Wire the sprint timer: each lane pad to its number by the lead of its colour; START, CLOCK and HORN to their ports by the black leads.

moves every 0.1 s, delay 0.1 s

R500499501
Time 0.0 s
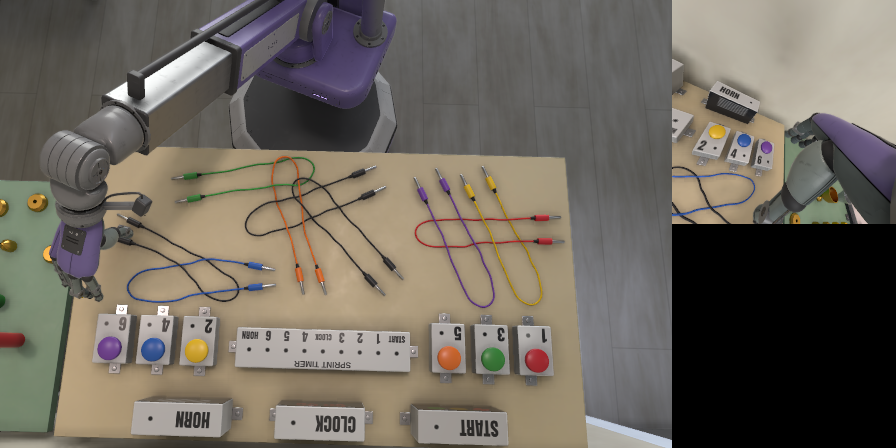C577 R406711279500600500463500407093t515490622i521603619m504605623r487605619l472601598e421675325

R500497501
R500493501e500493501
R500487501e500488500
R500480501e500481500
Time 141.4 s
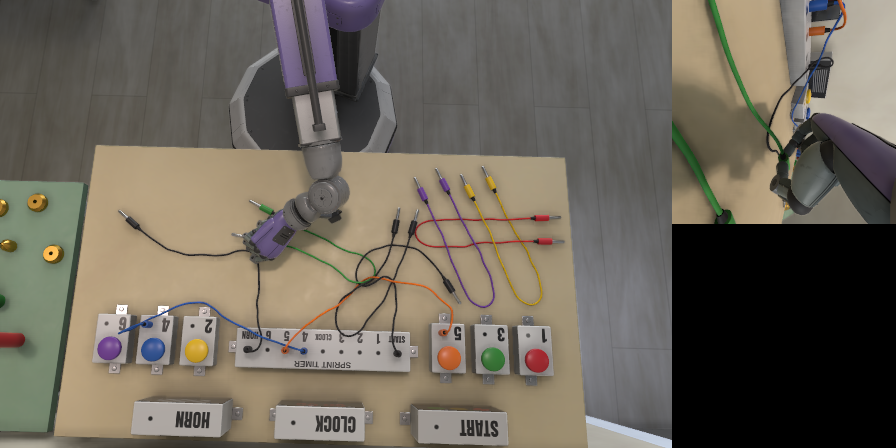C577 R454771303429566524467500405000t518536605i519558604m507532570r492528565l483531556e492725340

R501467499493506495500
R502459496491508493500
R505449491488510491500
R510444485485512488500t502517487i503485490r500501498
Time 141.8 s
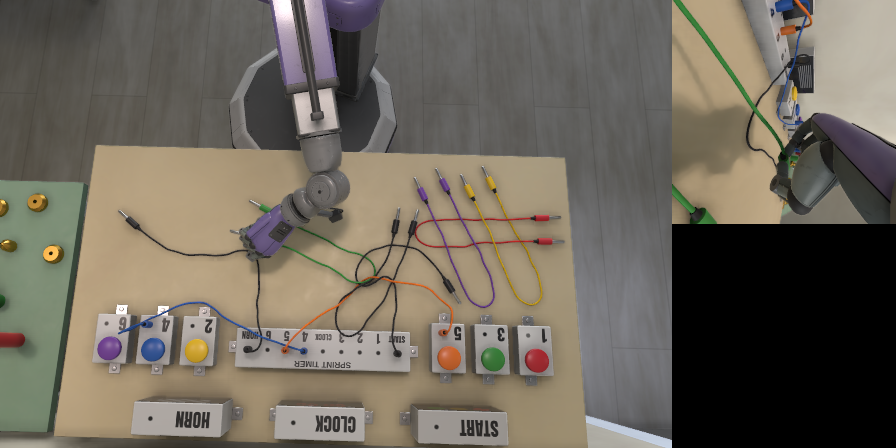C577 R455760302435572523461494408000t518536605i519558604m507532570r492528565l483531556e491714340

R516443478482515487500t502520485i504482488
R522448471481516486500t503522482i505480485
R528456464480516485500t503524479i505478482
R531467460480516485500t504527476i506476479
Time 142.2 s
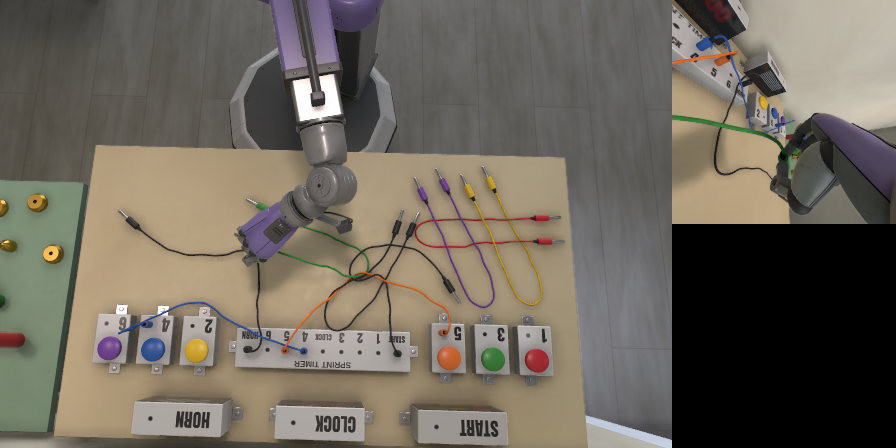C577 R462739294453587516442483420000t518536605i519558604m507532570r492529564l483531556e494694334

R534479457480517485500t504527475i506475478
R536489455480517485500t504527475
R537495454480517485500
R537498454479517485500
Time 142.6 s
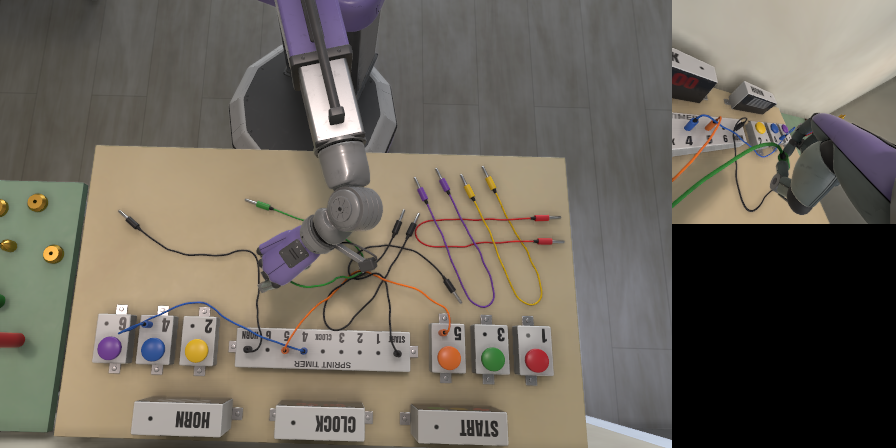C577 R476730276474597500422479441000t518536605i519558604m507532570r492529564l483531556e502685320

R536501456479517484500
R535504459479516484500
R531510463479516485500
R527516467480516485500
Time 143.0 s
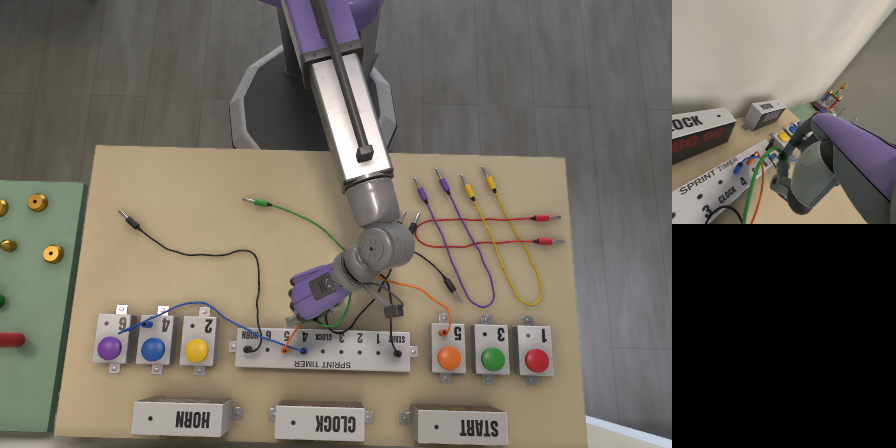C577 R492731258492597476407484467000t518536605i519558604m507532570r492529564l483531556e512685306

R523525474480516484500
R518531480480516484500
R511536489481516486500t504528475i507474475
R505536495483514488500
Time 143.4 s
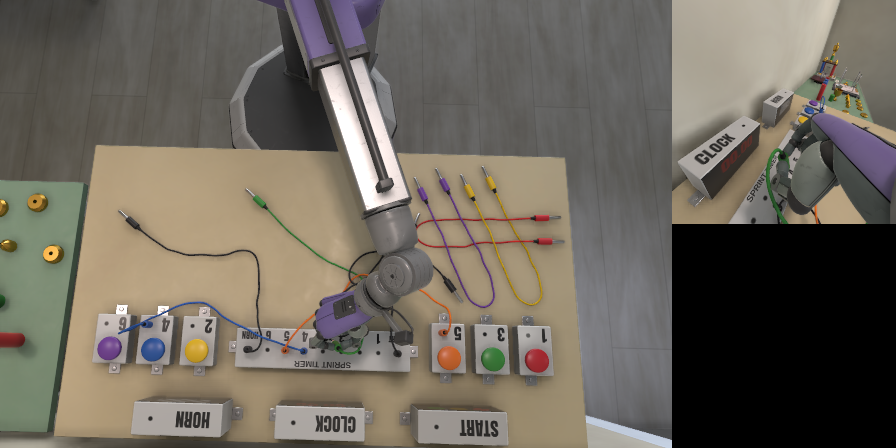C577 R502740245503587451400499491000t518536605i519558604m507532570r492529564l483531556e519695299

R502532500487510490500
R500526501491507492500
R499521502495504496500
R499516501t503525479i506476479m500500499r500500498
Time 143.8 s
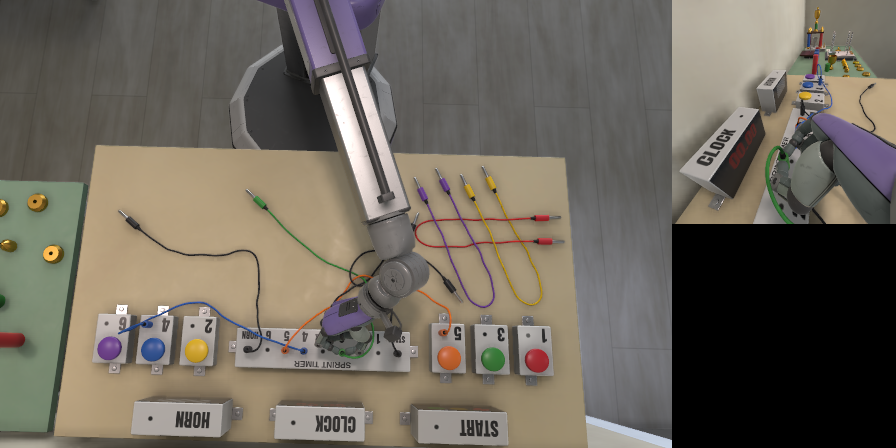C577 R504753243506576435401513506000t518536605i519558604m507532570r492529564l483531556e520708300

R499509501t502522483i505479483m500499498r500499497l500500498
R500502501t502518487i504482487
Rt501514490i503485490l500500499
Rl501500501
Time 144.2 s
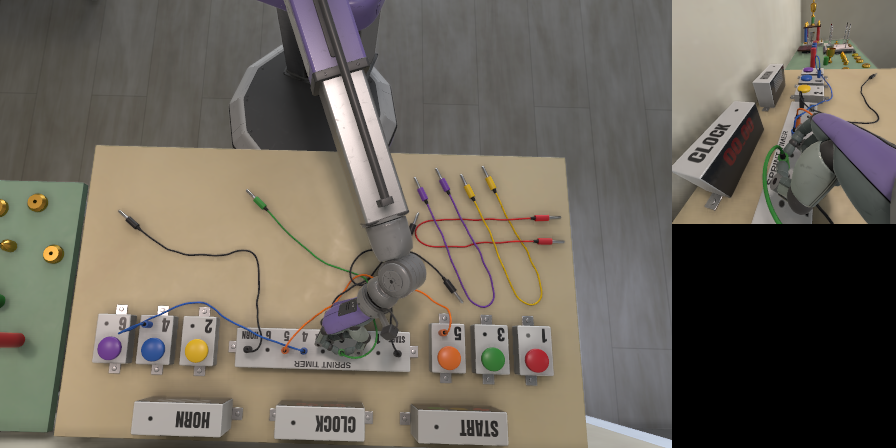C577 R504758243506575434401514507000t518536605i519558604m507532568r492528562l483531554e520712300

Rm500501501r500501500l501500502
R499499501
hold
hold
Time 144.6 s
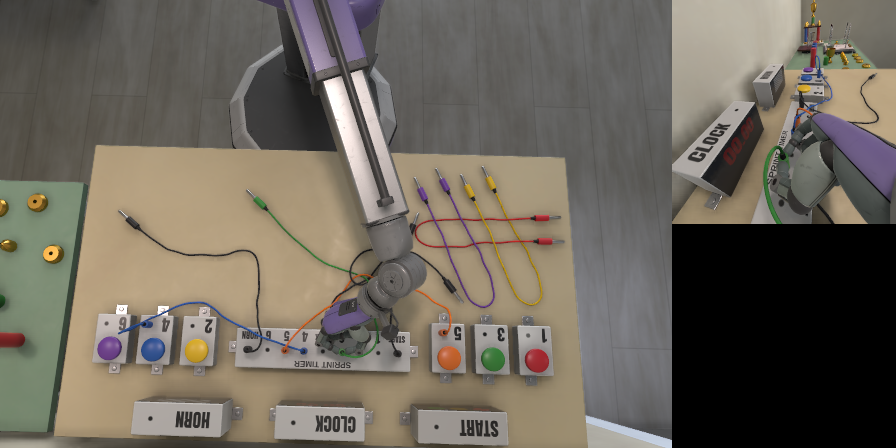C577 R504758243506575434401514507000t518536605i519558604m507532569r492529563l483531555e520712300

hold
R499501501500500497500
R498503501500500495500
R498503500500500496500
R499503500500500498500
